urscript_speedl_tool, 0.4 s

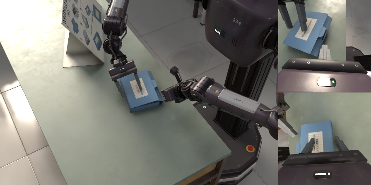R -55 1168 926, 35 77 -54, -93 22 -28, 70. L 87 1169 919, -44 73 53, 83 10 54, 0. Base. Camera 1213, -2 79 62, 100 2 0

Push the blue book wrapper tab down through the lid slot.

speedl(in_tool([0.000, 0.000, 0.000, 0.00, 0.00, 0.00]), a=5) # right
rq_move(93) # right
speedl(in_tool([-0.001, 0.028, 0.038, 0.16, -0.04, -0.47]), a=5) # left
rq_move(254) # left
set_base([0.000, 0.000, 0.000])
